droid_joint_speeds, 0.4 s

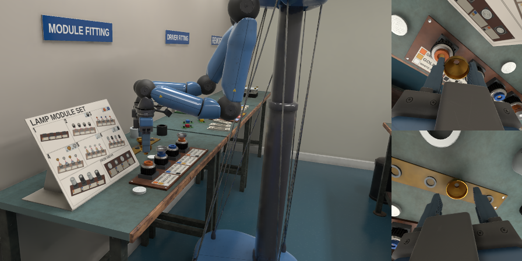R joints -16 20 73 0 -93 -2, 539 -86 872, 0 0 -100, 30 -95 0, 62. L joints 11 -1 109 1 -108 6, 417 281 917, -1 -1 -100, 30 -95 1, 46. Torso joints 779. Base. Camera 94 1486 1314, 11 -96 -25, -99 -12 4

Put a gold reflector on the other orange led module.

[0.00, 0.00, -0.01, 0.00, 0.00, 0.00, 0.34, 0.21, -0.07, 0.06, -0.01, 0.02, -0.21, 0.60, 0.000, 0.000, 0.000, 0.000]
